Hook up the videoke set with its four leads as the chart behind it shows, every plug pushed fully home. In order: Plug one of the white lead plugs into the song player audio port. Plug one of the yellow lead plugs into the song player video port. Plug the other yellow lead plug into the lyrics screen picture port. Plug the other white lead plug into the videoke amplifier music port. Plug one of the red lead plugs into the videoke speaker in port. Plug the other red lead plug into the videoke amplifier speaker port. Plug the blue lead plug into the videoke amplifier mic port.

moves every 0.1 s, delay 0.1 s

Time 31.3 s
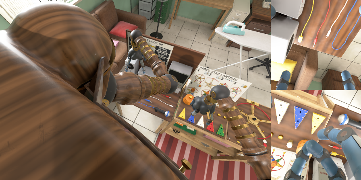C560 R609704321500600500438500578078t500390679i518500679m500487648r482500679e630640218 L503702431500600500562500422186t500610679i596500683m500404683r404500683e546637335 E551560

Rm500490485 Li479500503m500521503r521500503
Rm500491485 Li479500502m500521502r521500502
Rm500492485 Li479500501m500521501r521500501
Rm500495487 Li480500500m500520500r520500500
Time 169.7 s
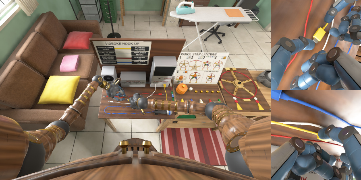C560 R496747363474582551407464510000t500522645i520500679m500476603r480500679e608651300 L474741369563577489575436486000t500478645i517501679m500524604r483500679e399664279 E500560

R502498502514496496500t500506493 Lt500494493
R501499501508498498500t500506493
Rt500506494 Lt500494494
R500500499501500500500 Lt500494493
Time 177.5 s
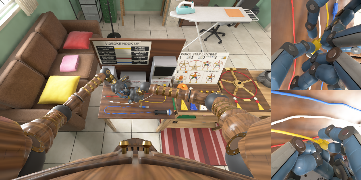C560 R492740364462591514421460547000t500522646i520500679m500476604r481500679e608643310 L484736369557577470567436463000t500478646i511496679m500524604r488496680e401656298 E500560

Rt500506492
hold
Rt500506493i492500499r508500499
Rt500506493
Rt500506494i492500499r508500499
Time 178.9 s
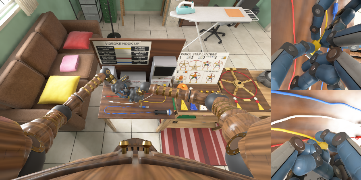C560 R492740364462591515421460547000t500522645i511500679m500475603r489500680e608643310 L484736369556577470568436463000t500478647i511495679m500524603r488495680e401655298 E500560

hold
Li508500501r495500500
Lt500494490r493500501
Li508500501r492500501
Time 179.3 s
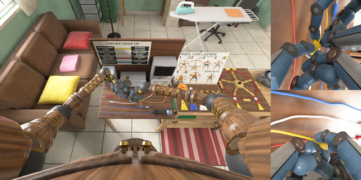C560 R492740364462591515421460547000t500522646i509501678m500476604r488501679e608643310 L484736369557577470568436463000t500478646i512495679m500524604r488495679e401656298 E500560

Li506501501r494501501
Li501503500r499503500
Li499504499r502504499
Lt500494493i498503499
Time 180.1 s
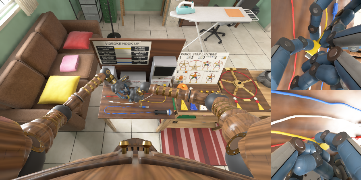C560 R492740364462591515421460547000t500522646i509501678m500476604r487501679e608643310 L484736369557577470567436463000t500478647i517500679m500524604r483499679e401656298 E500560

Lt500494490
hold
L493493502
L479482508500499500500
R508496501501504500500 L466480506501495502500e486499490
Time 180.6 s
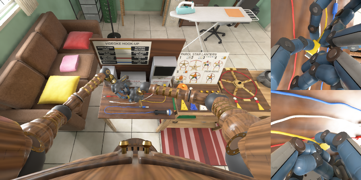C560 R492740364462591515421460547000t500522647i509501678m500476603r487501679e608643310 L481734370557577470568436463000t500478644i517500679m500524603r483500679e398654298 E500560

R521489503501511499500 L459489495502490505500t500494493e494516465
R529484504501515499500 L457497487503487506500t500494494e509528449
R531484504501515499500 L459500485502486507500t500494494e521530450
R530486504501515498500 L460502485501486508500e522523457
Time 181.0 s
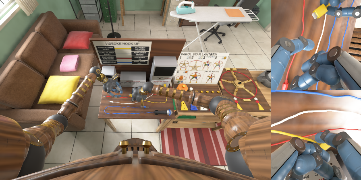C560 R502735366466591522430460559000t500522646i509501678m500476604r487501679e616645302 L463729369555581483577442473000t500478646i517500679m500524604r483500679e401665277 E500560

R529487505500515498500 L460506486501486509500t500494490e515515464
R528486506500514498500 L459509487501487509500e510510469
R530486506501515498500 L461519489500490507500
R532484506501516498500 L465531493500494505500t500494492
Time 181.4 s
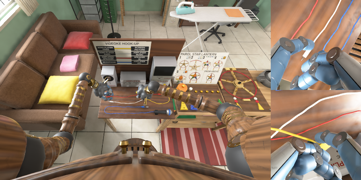C560 R515729370474592529444461573000t500522646i509501678m500476603r487501679e622646294 L444733364548588496587452489000t500478644i517500679m500524603r483500679e407671262 E500560

R532483506500517498500 L479525495499497503500
R533484507500517497500e507500490 L493509497t500494493
R533484507500517497500 Lt500494494
R533483507500517498500 L501499499t500494494
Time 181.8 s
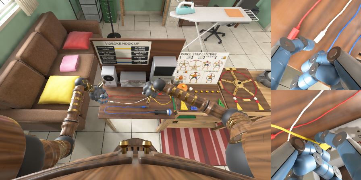C560 R530722373485592535463462585000t500522647i509501678m500476603r487501679e626647287 L437741363546589497589454493000t500478646i517500679m500525603r483500679e407671261 E500560

R532485508500517498500
R530487509500517498500 Lt500494490
R524491513500515498500
R519495517500513498500
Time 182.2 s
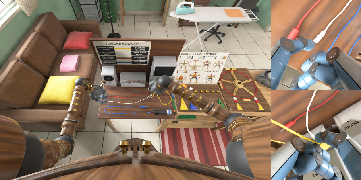C560 R544716377496593537486463592000t500522646i509501678m500476603r487501679e626648284 L436741363545589497589455493000t500478645i517500679m500524604r483500679e407671261 E500560

R515498520500512499500e491502511 Lt500494492
R512499519500511500500
R508500512500507499500 Lt500494493
Lt500494494
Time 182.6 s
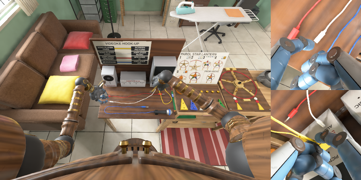C560 R551715386503593536501463593000t500522647i509501678m500476603r487501679e623649287 L437741363545589497589455493000t500478645i517500679m500524603r483500679e407671261 E500560

Lt500494494
hold
R500499499 Lt500494490
hold
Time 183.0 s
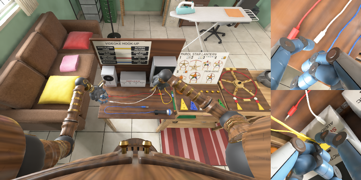C560 R551715386504593537502463593000t500522646i509501678m500476604r487501679e623649287 L437741363545589497589455493000t500478646i517500679m500524604r483500679e407671261 E500560

R501499500500500501500
R505499502500500503500
R509499504501500505500
R509499505501500505500 Lt500494493
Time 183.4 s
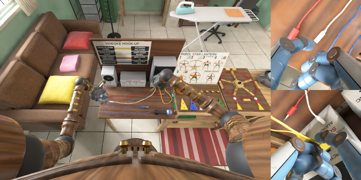C560 R552715387502593537502463593000t500522647i509501678m500476603r487501679e624649286 L437741363545589497589455493000t500478644i517500679m500524603r483500679e407671261 E500560

R506499504500500504500 Lt500494494
R503499504 Lt500494494
R501499504
R500499505 Lt500494490
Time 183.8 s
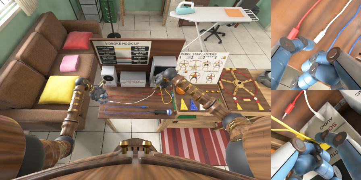C560 R555715389497593537505463593000t500522646i509501678m500476604r487501679e625649284 L436741363545589497589455493000t500478646i517500679m500524604r483500679e407671261 E500560

R500499506
hold
Lt500494492
hold
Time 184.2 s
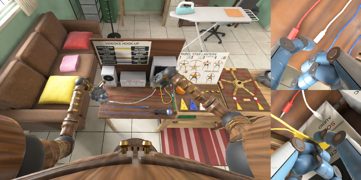C560 R555715391497593537504463593000t500522647i509498678m500476603r487498679e624648286 L437741363545589497589455493000t500478644i517500679m500524603r483500679e407671261 E500560

Lt500494493
Lt500494494
R501499503 Lt500494494
R501499505
R501498508 Lt500494490
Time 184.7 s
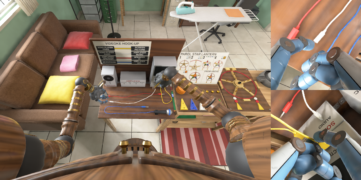C560 R555715392497593537504463593000t500522646i509497678m500476604r487497679e624648287 L437741363545589497589455493000t500478646i517500679m500524604r483500679e407671262 E500560

R501498509
R501498510t500506491i501508501r505508499
R501498510i502513502r508513498 Lt500494492
R501499509t500506492i503513502r508513498
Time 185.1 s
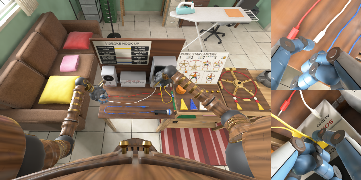C560 R555715394497593536504464593000t500522646i509494678m500476603r487494679e624648289 L437741364545589497589455493000t500478644i517500679m500524603r483500679e407671262 E500560

Rt500506493i503514502r509513497 Lt500494493
Rt500506494r510513496 Lt500494494
Rt500506493r511513495 Lt500494494
hold
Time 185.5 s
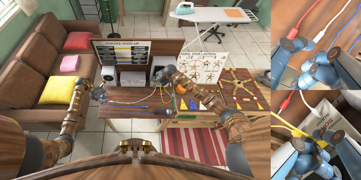C560 R555715395497593536504464593000t500522647i511494679m500476604r489493680e623647290 L436741364545589497589455493000t500478646i517500679m500524603r483500679e406671263 E500560

R500500507 Lt500494490
R500500503
R499501500e502499498
R499501499
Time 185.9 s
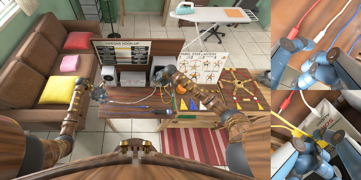C560 R555715394497593536504464593000t500522647i511494680m500476603r490494680e624648290 L436741364545589497589455493000t500478645i517500679m500524603r483500679e406671263 E500560

R499500497
R499500495 Lt500494493
R499500496 Lt500494494
R498499498i496497497r497498499 Lt500494494
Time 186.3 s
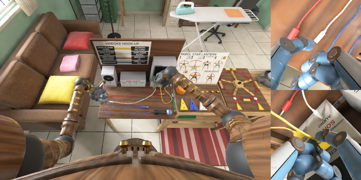C560 R555715392497593537504464593000t500522647i512502680m500476603r490501680e625648287 L436741364545589497589455493000t500478645i517500679m500525603r483500679e407671262 E500560

R498499499t500506490i494494496r492495501
Ri493491495r492493501 Lt500494490
Rt500506490i492492495r496493499
Ri495497497r503499498
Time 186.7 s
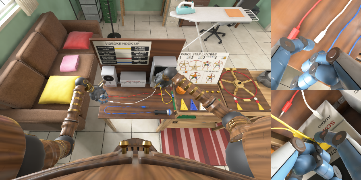C560 R555716391497593537504463593000t500522645i508497677m500476603r484497681e625648286 L437741363545589497589455493000t500478645i517500679m500524604r483500679e407671261 E500560

Rt500506492i500502500r506503498 Lt500494492
Rt500506493i502504501r506505499
Rt500506494i508503501r494503500 Lt500494493
Rt500506494i508502501r492504501 Lt500494494
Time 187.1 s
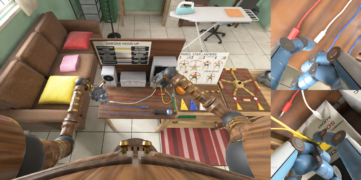C560 R555716391497593537505463593000t500522645i509498678m500475603r487498679e625648285 L437741363545589497589455493000t500478645i517500679m500525603r483500679e407671261 E500560

Ri508502501 Lt500494494
Rt500506490i507501501r495501500
Rr499499499 Lt500494490
hold
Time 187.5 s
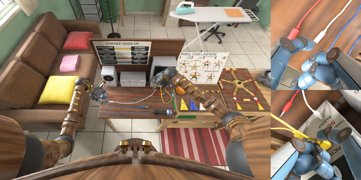C560 R555715391497593537504463593000t500522645i518500679m500476603r479501680e625648286 L437741363545589497589455493000t500478646i517500679m500524604r483500679e407671261 E500560

Rt500506492r501499500
Lt500494492
Rt500506493
Rt500506494 Lt500494493
Rt500506494 Lt500494494
Lt500494494
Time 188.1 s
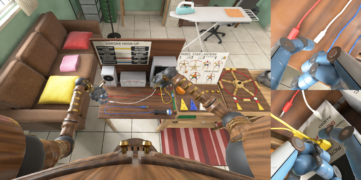C560 R555715391497593537504463593000t500522646i520500679m500475603r480500679e625648286 L437741363545589497589455493000t500478646i517500679m500525603r483500679e407671261 E500560

hold
Rt500506490 Lt500494490
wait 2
Rt500506492
Rt500506493
Lt500494493
Rt500506494 Lt500494494
Lt500494494
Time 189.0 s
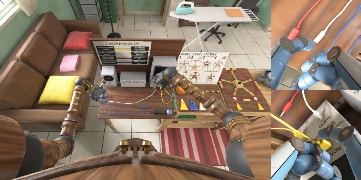C560 R555715391497593537504463593000t500522646i520500679m500475603r480500679e625648286 L437741363545589497589455493000t500478645i517500679m500525603r483500679e407671261 E500560

L504503498501501500500
L512510497501502500500t500494490
Rt500506490 L515514496500503500500
L512513496
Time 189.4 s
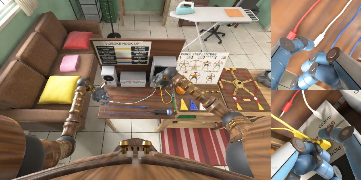C560 R555715391497593537504463593000t500522647i520500679m500476604r480500679e625648286 L440744363545589496589455491000t500478645i517500679m500524604r483500679e409672261 E500560

R500499499t500506490 L507512497500501500500t500494492e499499503
L503511498e496499504
Rt500506492 L500507499t500494494
Rt500506493 L500502499
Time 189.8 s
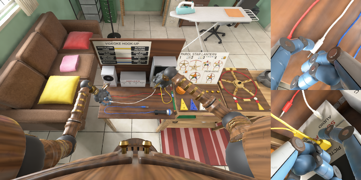C560 R555715391497593537504463593000t500522645i520500679m500475603r480500679e625648286 L443750362545589495588454489000t500478645i517500679m500525603r483500679e409672262 E500560

Rt500506494 Lt500494494
Rt500506494
Lt500494490
Li483500491r517500491
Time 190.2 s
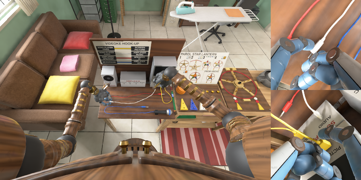C560 R555715391497593537505463593000t500522647i520500679m500476603r480500679e625648286 L443750362545589495588455489000t500478646i517500679m500524604r483500679e409672262 E500560

Rt500506490
Li484500491r516500491
Lt500494493i484500489r516500489
hold
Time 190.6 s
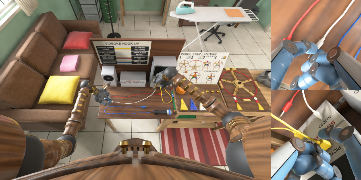C560 R555715391497593537504463593000t500522645i520500679m500476603r480500679e625648286 L443750362545589495588455489000t500478644i509500675m500524603r491500675e409672262 E500560

Rt500506493 Lt500494494
Lt500494494r516499489
Rt500506494
Rt500506494 Lt500494490
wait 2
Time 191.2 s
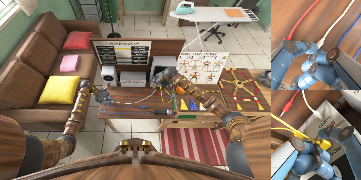C560 R555715391497593537504463593000t500522647i520500679m500476603r480500679e625648286 L443750362545589495588455489000t500478645i509500675m500524604r491500675e409672262 E500560

Rt500506490
hold
R500491490t500506490m500499507 L500494498
R500476475 L501483497500502500500
R497472462500498501500t500506492e514497480 L505476493500505500500
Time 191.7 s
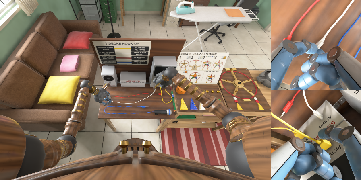C560 R555712388497593537505463593000t500522645i520500679m500476603r480500679e627648282 L443748361545589495588455489000t500478645i509500675m500525603r491500675e409672261 E500560

R491481455500496502500t500506493e514498477 L509476488500510500500
R481494459500492503500t500506494 L512478485500513500500
R468504472499487504500t500506494 L514481484500514500500
R460511483498484506500 L510487487499512500500
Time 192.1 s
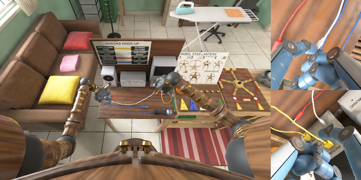C560 R548706371490592538497462592000t500522647i520500679m500475603r480500679e631648275 L447737357543589489586455475000t500478644i509500675m500524603r491500675e408672261 E500560

R457513487498483507500 L504495494
R457513488498482507500t500506490
R458513487498482506500
R458512487497482506500 L499499498500500499500
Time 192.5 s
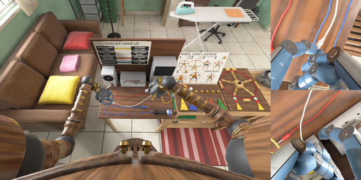C560 R531711366475592531479463591000t500522646i520500679m500476603r480500679e629648277 L449735354542589485584455469000t500478644i509500675m500525603r491500675e408671261 E500560

R458512488497483507500
R458513489497483507500e487498523 L500499499
R457513488497482506500t500506493
R457512489496482506500t500506494
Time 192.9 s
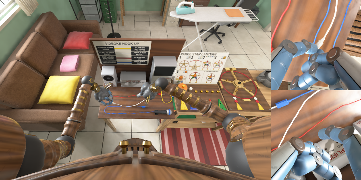C560 R510718360459590517457465583000t500522645i520500679m500476603r480500679e622648289 L449736355543589485583454469000t500478644i509500675m500524603r491500675e408671261 E500560

R457512489496483506500t500506494
R457513489496483505500
R457513489495483505500 L500499498
R456512489495483505500t500506490
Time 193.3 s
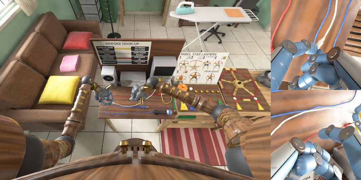C560 R490724355450587498438466571000t500522647i520500679m500476603r480500679e610649301 L449736354543589485583454469000t500478644i509500675m500525603r491500675e408671261 E500560

R456512489495483505500
R456513489495483504500e457498531
R456512490495483503500e449502524 Le495499503
R466509493496487503500e456508509
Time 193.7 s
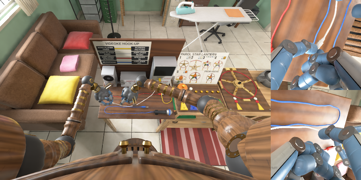C560 R471730350449583478423467555000t500522645i520500679m500476603r480500679e591649313 L449735354543589485583454469000t500478644i509500675m500524603r491500675e407671261 E500560

R484504494t500506493e478506500
Rt500506494e495502499
Rt500506494
hold
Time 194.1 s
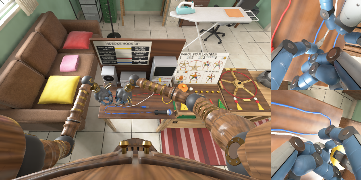C560 R464731348449581471420468550000t500522647i520500679m500475603r480500679e586651313 L449736354543589485583454469000t500478644i509500675m500524603r491500675e408671261 E500560

hold
Rt500506490
R501500500
hold
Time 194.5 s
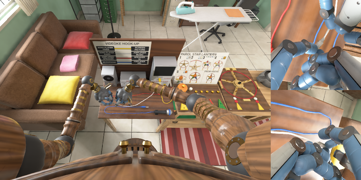C560 R464731348449581471420467550000t500522646i520500679m500476603r480500679e586651313 L449736354543589485583454469000t500478645i509500675m500525603r491500675e407671261 E500560

hold
hold
R496506504500499500500t500506493
R491513509t500506494
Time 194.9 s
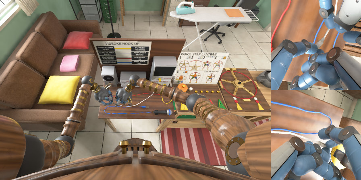C560 R464732348449581471420467550000t500522645i520500679m500476603r480500679e586651313 L449736354543589485583454469000t500478644i509500675m500524603r491500675e407671261 E500560

R489513509501499499500t500506494
R489508506
R491505502501500500500
R493503500t500506490
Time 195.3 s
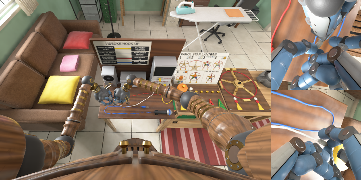C560 R459737352450581470419468548000t500522647i520500679m500476603r480500679e578650316 L449736354543589485583454469000t500478645i509500675m500525603r491500675e408671261 E500560

R496501499
hold
hold
hold
Rt500506493
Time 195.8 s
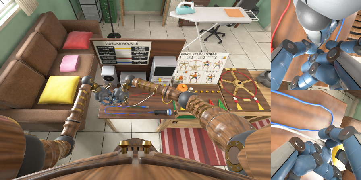C560 R457738352450582471419467548000t500522646i520500679m500475603r480500679e576650317 L449736354543589485583454469000t500478644i509500675m500525603r491500675e407671261 E500560

Rt500506494
Rt500506494
R502499498
hold
R501499499t500506490
hold
Ri492500499r508500499
hold
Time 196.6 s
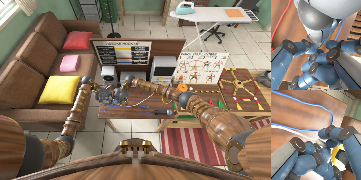C560 R457738352450581471419467548000t500522645i520500679m500476603r480500679e576650317 L449736354543589485583454469000t500478644i509500675m500524603r491500675e407671261 E500560

Ri492500499r508500499
Rt500506493i493500499r505500500
Rt500506494i496500500
Rt500506494i492500498r503500500
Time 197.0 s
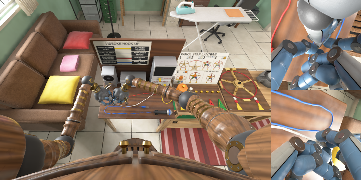C560 R457738352450582471419467548000t500522645i512500678m500475603r488500679e576650317 L449736354543589485583454469000t500478644i509499675m500525603r491500675e407671261 E500560

Ri492500498r505500499
Rt500506490i492500498r507500498
Ri491500497r509500496
Ri491500496r511500494
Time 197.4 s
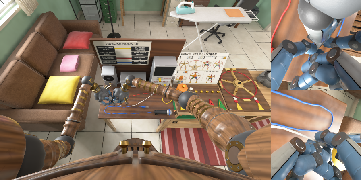C560 R458738352450582471419467548000t500522645i510500680m500476603r488500681e576650317 L449736354543589485583454469000t500478644i509499675m500524603r491499675e407671261 E500560

Ri492500494r509501494
Rt500506493i497501497r507501495
hold
hold
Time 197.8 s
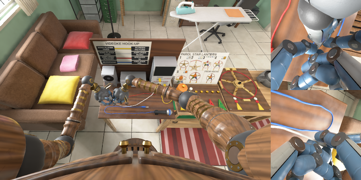C560 R458738352450581471419467548000t500522645i510500680m500476603r488500680e576650317 L449736354543589485583454469000t500478644i509499675m500525603r491499675e407671261 E500560

Lt500494494i503500499r498500499
Li508500501r492500501
hold
Rt500506491i498499499r502499499 Lt500494490i509500501r492500500
